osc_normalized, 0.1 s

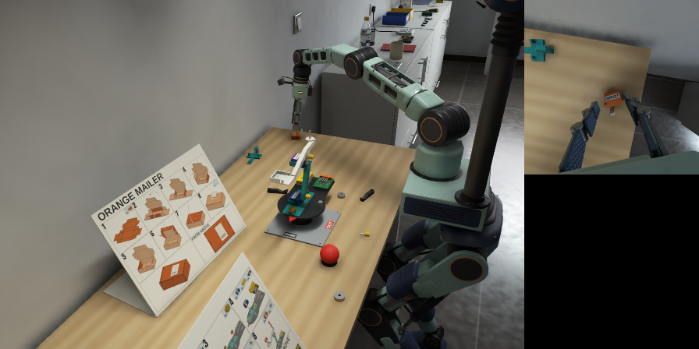R 636 -374 77, 12 5 -99, 41 -91 0, 56. Base. Camera -34 1289 865, 39 -77 -50, -90 -43 -4

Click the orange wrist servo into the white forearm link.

[0.002, -0.003, -0.027, 0.000, 0.000, 0.000, 0.19, 0.000, 0.000, 0.000]
